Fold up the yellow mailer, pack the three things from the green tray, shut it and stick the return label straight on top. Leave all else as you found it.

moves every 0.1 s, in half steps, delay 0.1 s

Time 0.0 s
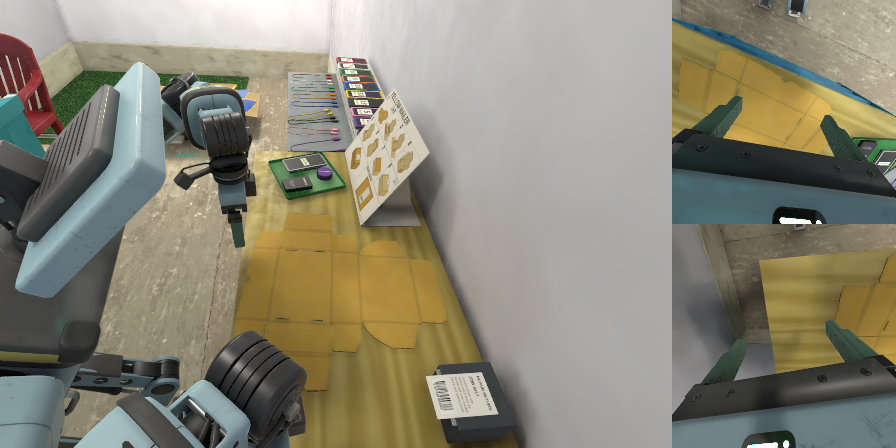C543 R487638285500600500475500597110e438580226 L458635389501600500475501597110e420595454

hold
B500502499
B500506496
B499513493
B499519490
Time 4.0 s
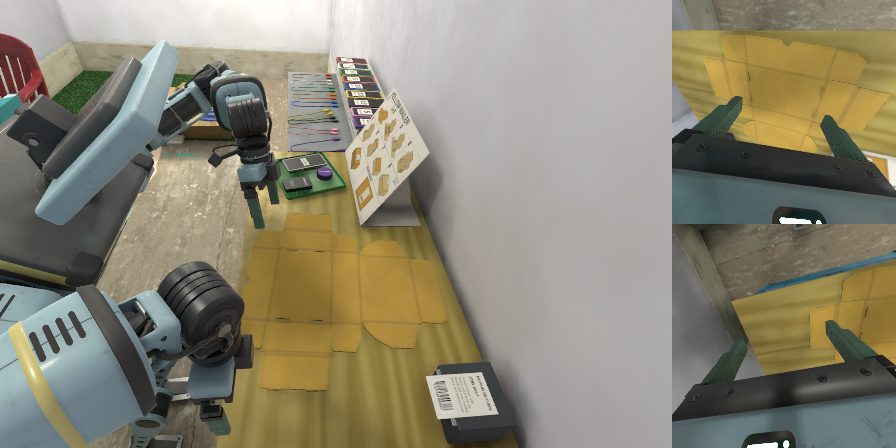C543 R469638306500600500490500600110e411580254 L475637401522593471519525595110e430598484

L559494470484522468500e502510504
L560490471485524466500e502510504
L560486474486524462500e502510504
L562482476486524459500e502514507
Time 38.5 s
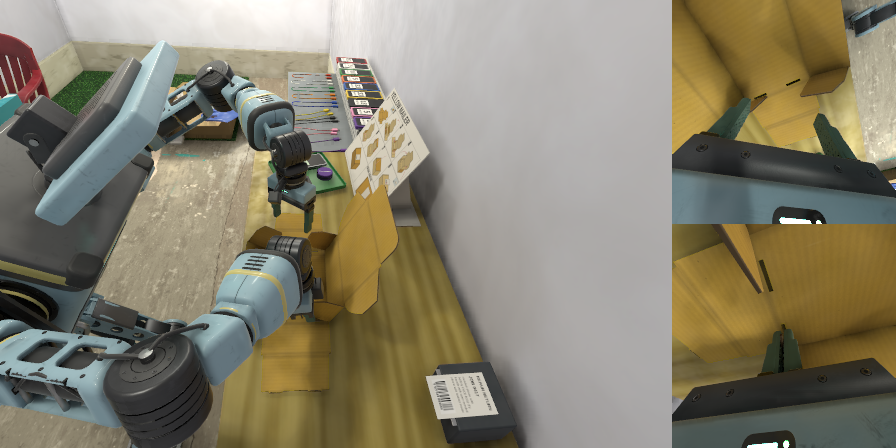C543 R499678361522598501499500600002e457609292 L482657418502600500408502540103e433594476

L476506502498414496500
L484508502499446499500
L493506499499480499500
hold
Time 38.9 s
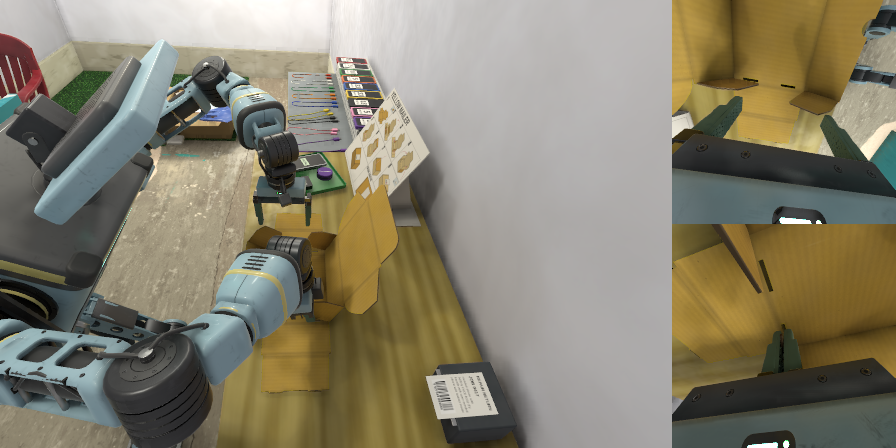C543 R499678361522598501499500600002e457608292 L479658418504600500400504499110e431594479

L500502500
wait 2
R499508499500500503490 L469516498501496490500e492514523
L445530495502492483500e483514536
L457536496501494484500
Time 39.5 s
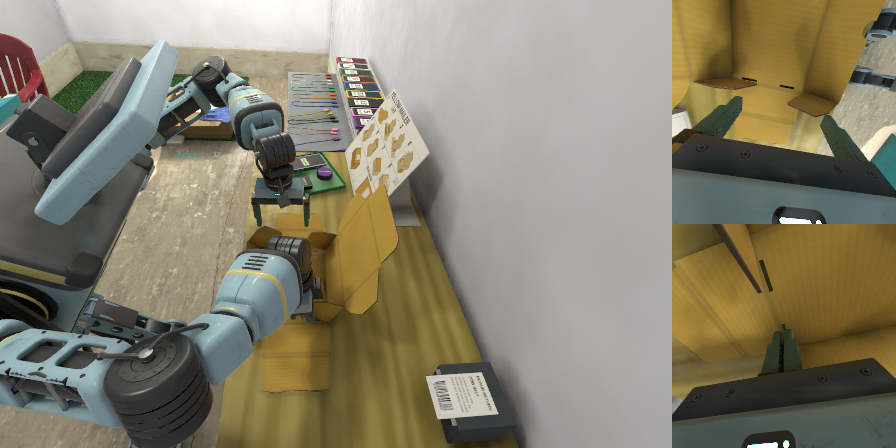C543 R499678361522598501498500600002e457608292 L474661418509600500400509497110e429595483

L491530497500498492500
R500508500 L520514499499500501500
L537494502499500510500
L545486502
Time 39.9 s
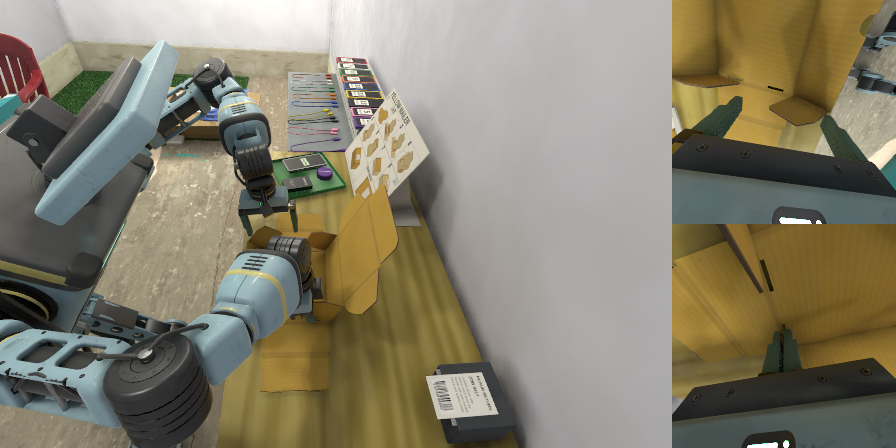C543 R499678361522598500498500600002e457608292 L474665417513599500401513495110e430597482

L548490501500500506500
L551496501501500499500
L555504503500500492500
L558510503501500482500
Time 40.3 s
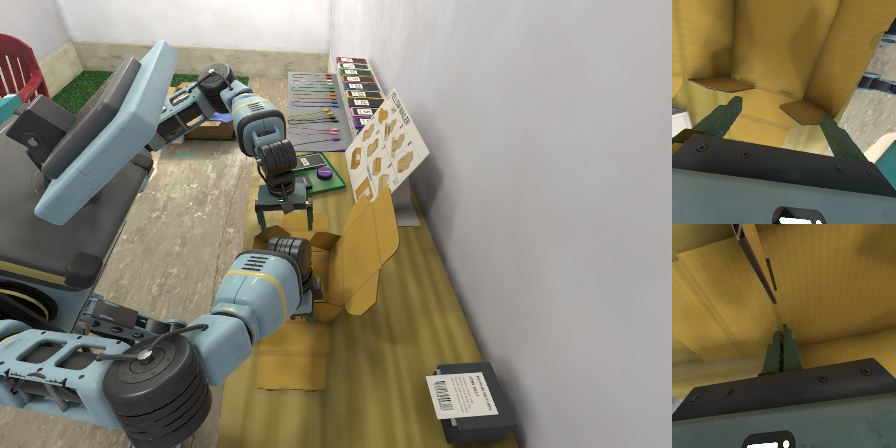C543 R499678361522598501499499600002e457609292 L483662418510600501401510495110e434599478

R499508501 L557518504501500479494e507502490
L540530502500500500500
L520538502499500521500
L507534501499502518500
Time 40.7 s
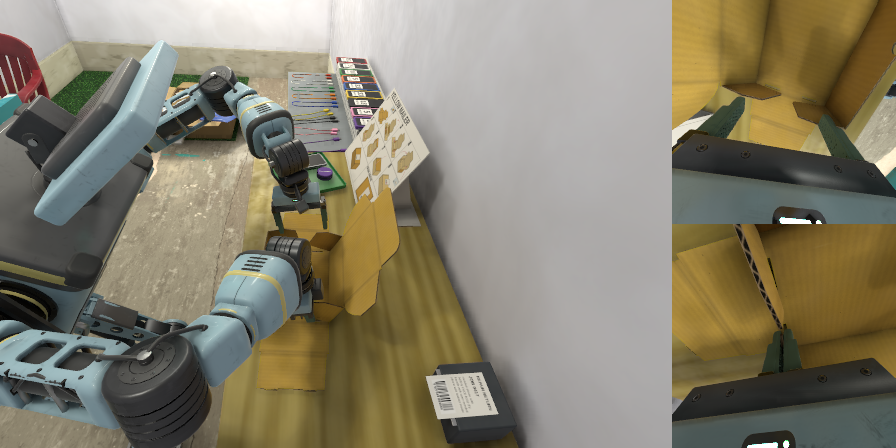C543 R499678361522598501499499600002e457609292 L493663418511599500401511495103e437601474

R499508501500500503514 L501526501500500506480
R499506501 L492524503500500500500
R500496500499498504500 L483526503500500506473
R493460499497496509500 L482526502500500508500
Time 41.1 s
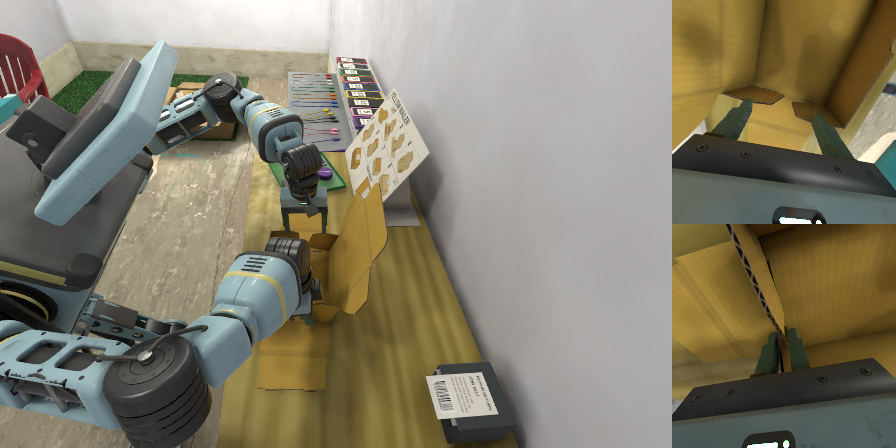C543 R499678361521598501499499600016e457609292 L492665418505600500400505495069e438602474

R483428495499496513497e487464493 L487524502502500507500
R477418484499496516500 L490522502
R478428465499496518491
R487462430499496521500
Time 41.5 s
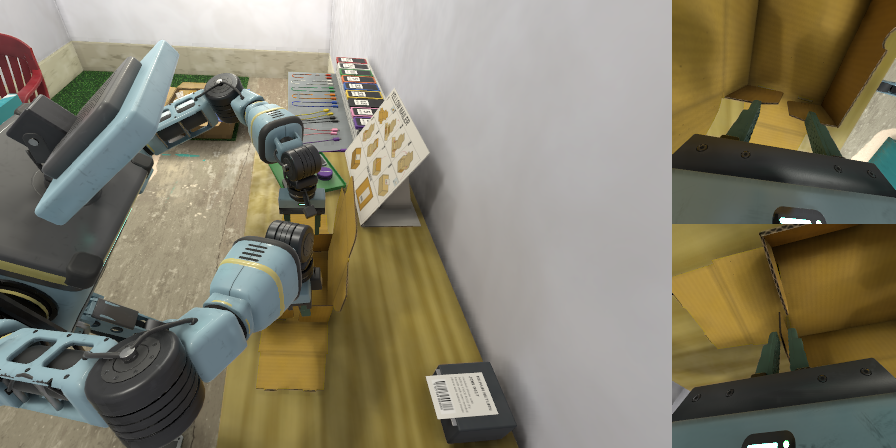C543 R494662357510599501496500600002e454602288 L491665418503600500400503495063e438602474

R496494394499498518495
R501520380496494513500e469520416
R505532381496490507500e468522423
R507544388494488503500e468524432
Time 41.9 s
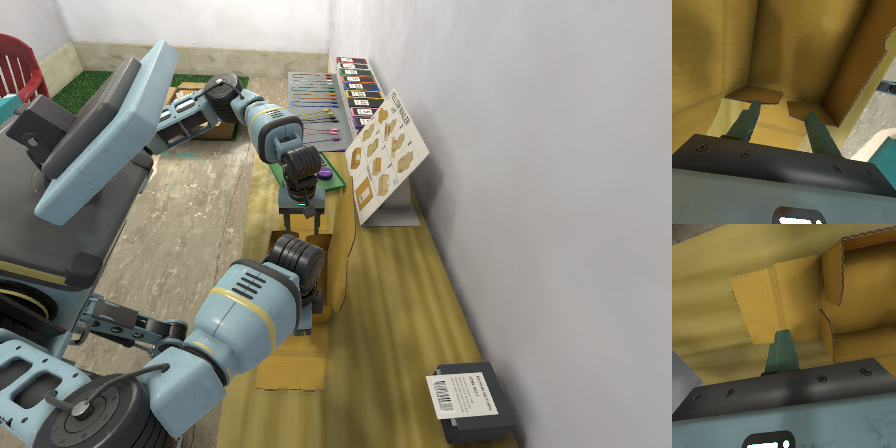C543 R493663336501600500492500600000e448606271 L491665418503600500400503495063e438602474

R508556398493486502500
R505566433496490502500
R502570469
R501558493
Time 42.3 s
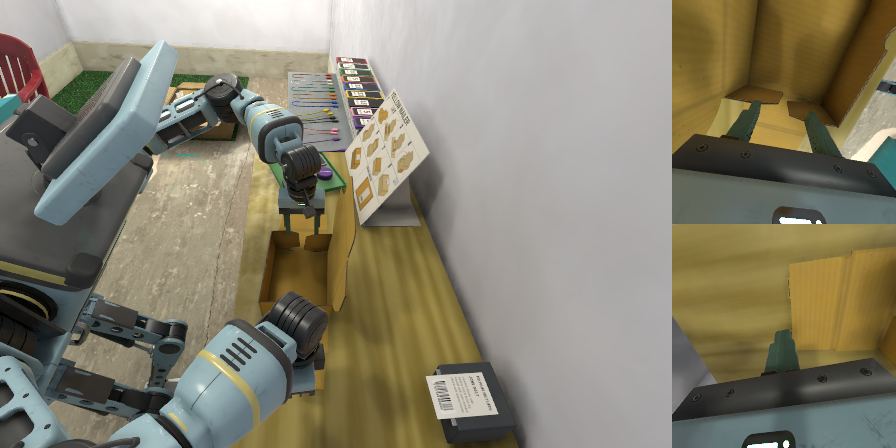C543 R494676318500600497484503599000e444613262 L491665418503600500400503495063e438602474

R501538501
R502518504
hold
hold
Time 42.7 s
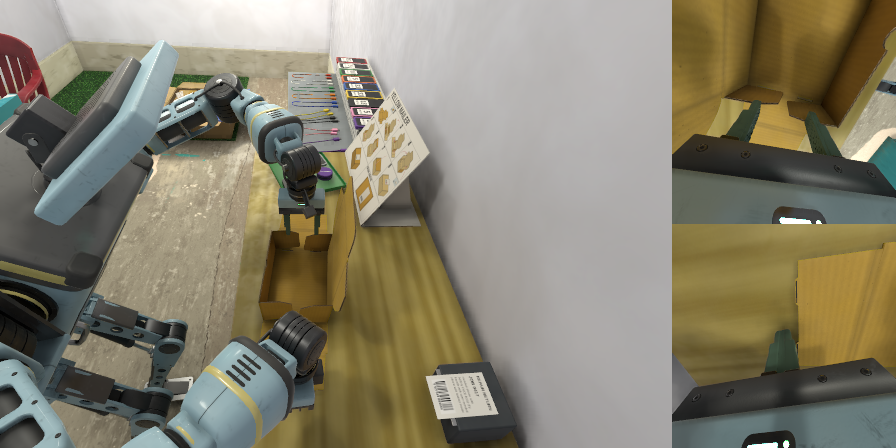C543 R494682317500600497484503599000e445615263 L491665418503600500400503495063e438602474

R492506509500506500500
R483506515500510500500
R484506517
R492506514501502499500 L494522503
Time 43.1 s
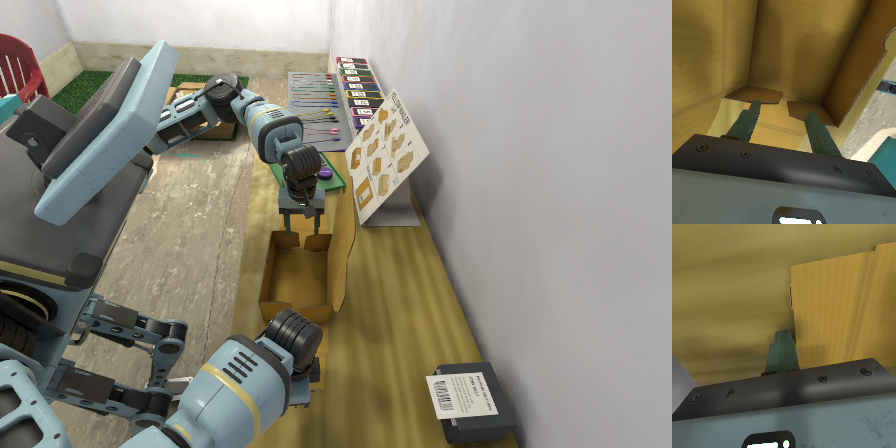C543 R493682319501600497489503599000e445615262 L491665418503600500400503495063e438602474

R497502511508500480500e481498476 L496522504
R499496510519502460500e456500448 L495522506
R499482510529508458500
R500466514537514469500 L496522507
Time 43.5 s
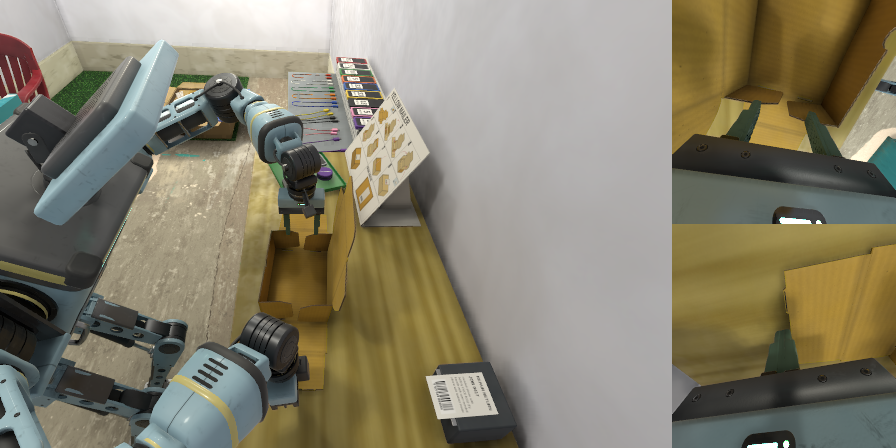C543 R492681320523597508492494599000e437616254 L490665418503600500400503495063e438602474

R502458518547514479500
R502454521553514484510
R502450527553512487509 L497522503500500503500
R502448532549510489523
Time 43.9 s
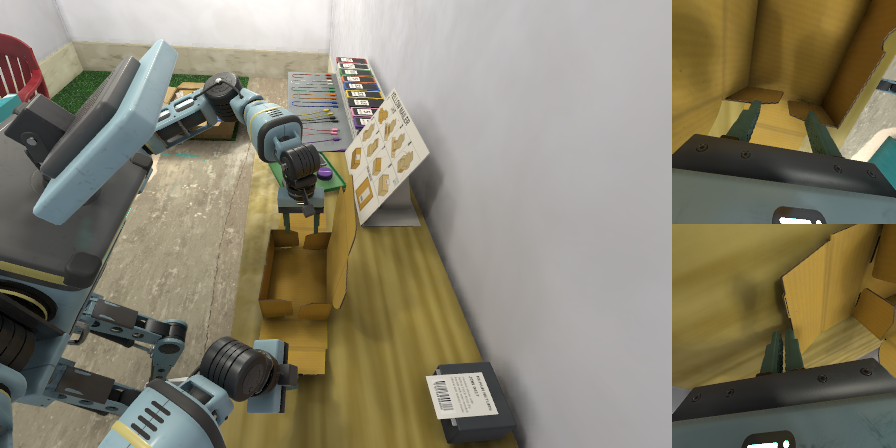C543 R492671324539584537499460592007e425621243 L490665419502600500400502495063e437602475

R504452540541508492500
R504460545532506492533
R504470554524504492500e510492510
R503478561517504494528
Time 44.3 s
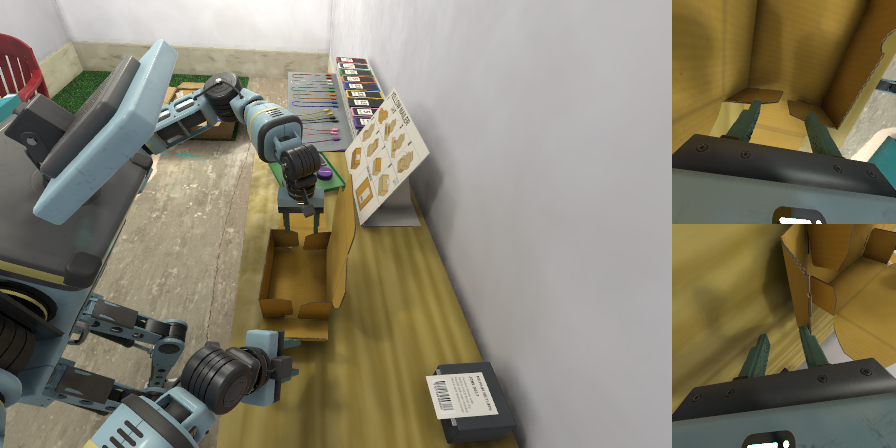C543 R492661333546570555500438579050e422622241 L490665419502600500400502495063e437602475

R505490568513506493500
R505502573510506493509
R504518581507506493500
R502526585503506494483
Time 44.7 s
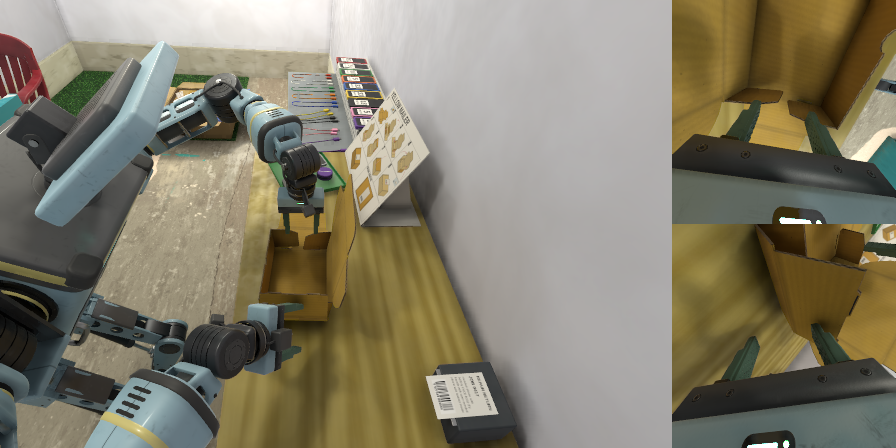C543 R493661348552563558499432574073e432621248 L490665419502600500400502495063e437602475

R502522576484504496500
R503510561466502498472e569462581
R503506547455500498500e561440590
R502510535449500501500
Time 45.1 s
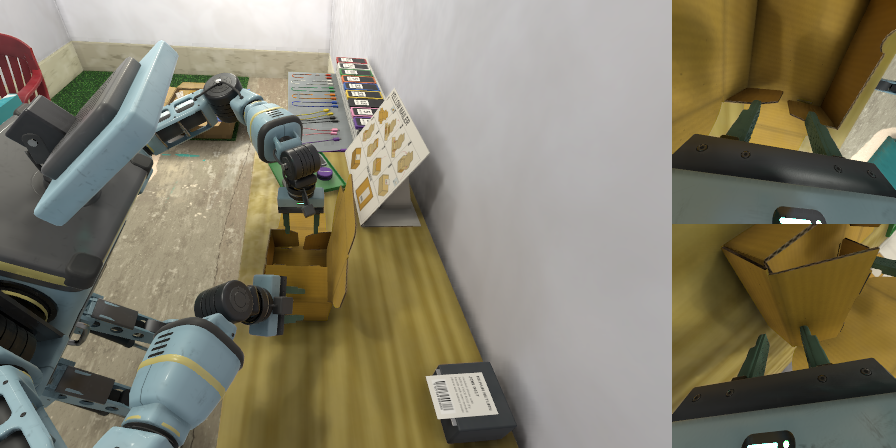C543 R493663363555573540500452588044e446615264 L490665419502600500400502495064e437602474

R502514527448500500500
R502520516448500500497
R502530507446500502500
R501550501445500503500
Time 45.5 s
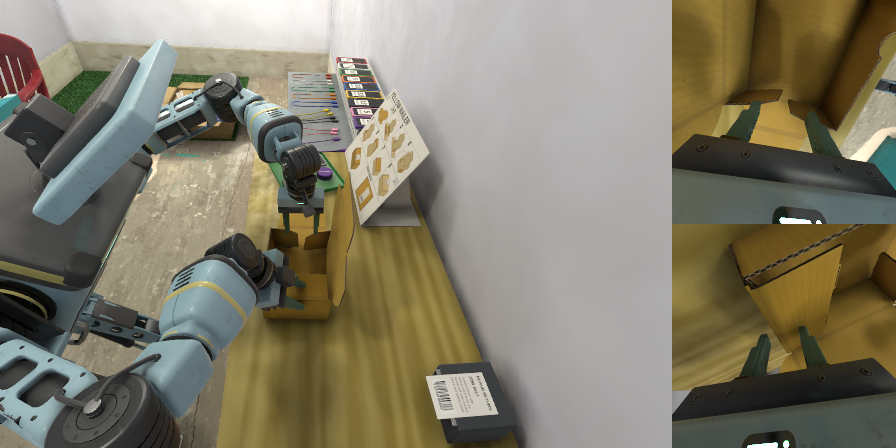C543 R493663365557581511500487599040e453604283 L490665419502600500400502495063e438602474

R501568493446498504500e522488593
R501586487448498509496
R509506503500500500500 L509506503
R508506500510500504505
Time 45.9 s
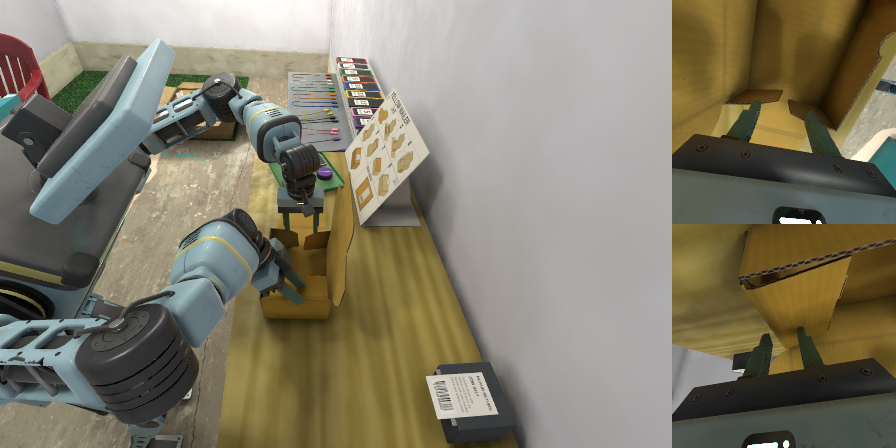C543 R493663367560580499500502600035e454599293 L490665420502600500400502495063e438602474

R513508498 L507506498501500499500
hold
hold
L499508501
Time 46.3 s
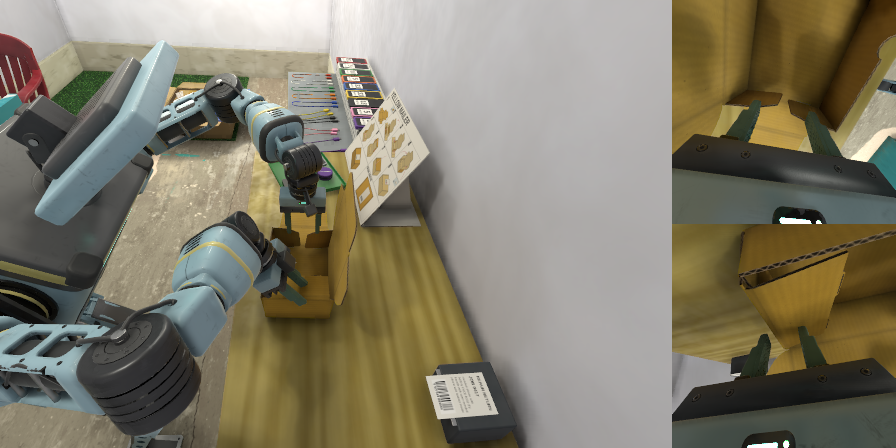C543 R494663367560580500500501600039e455599293 L491665419502600500400502495063e438602474

hold
R500504497499500501500
hold
hold
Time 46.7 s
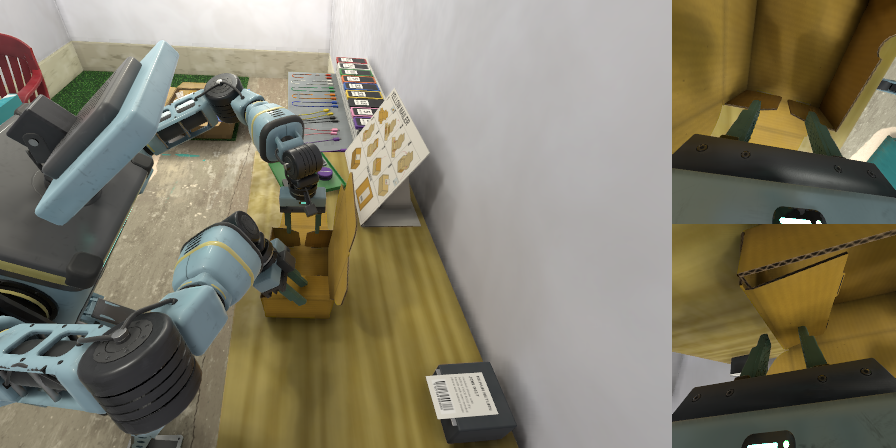C543 R494663367560580500500501600039e455599293 L491665419502600500400502495063e438602474

hold
R501506496502500504503
R501508493516498509500 L499510501
R503512491533498515506 L499514501
R503510489546498513500 L499516501500500500500
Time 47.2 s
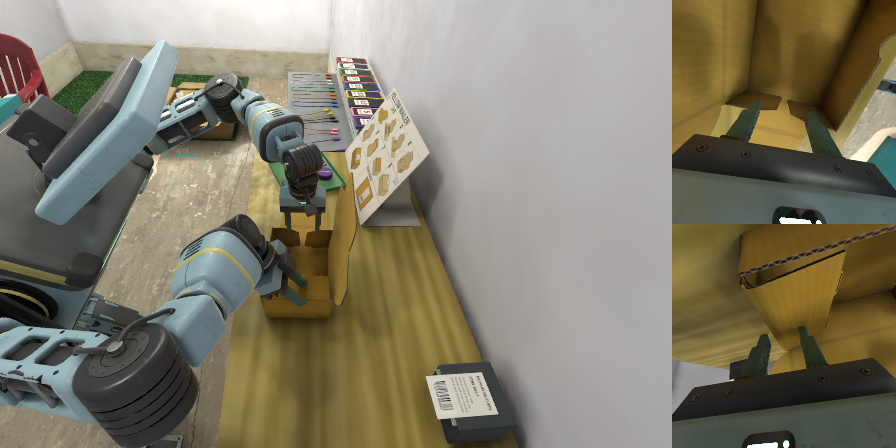C543 R494664366556582511499488599040e454603286 L491665419502600500400502495063e438602474

R503508489548498507514 L500518503500500500496
R503506489552500503500 L499520504
R503502489551500501500e466552416 L499520504500500500496
R503502489533500503500e474532446 L499520507
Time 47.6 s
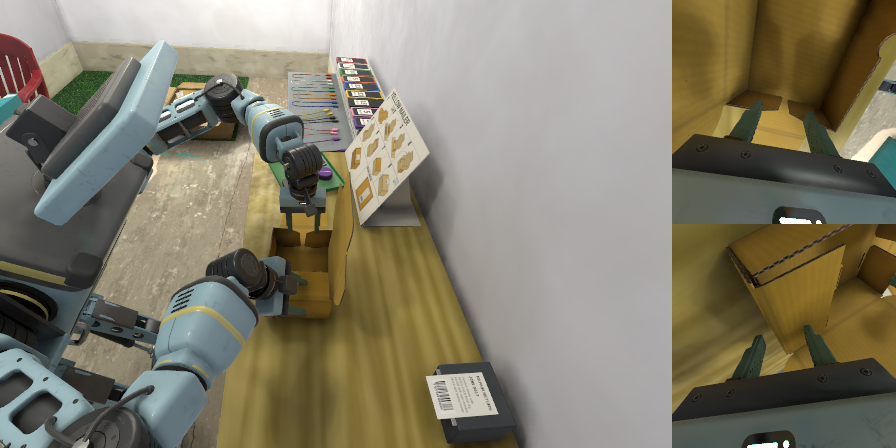C543 R494664364554573543499449586054e448614268 L491666420503600500400503495054e438602475

Re489512479 L499520507501500501497
L499522507
L499520507
hold
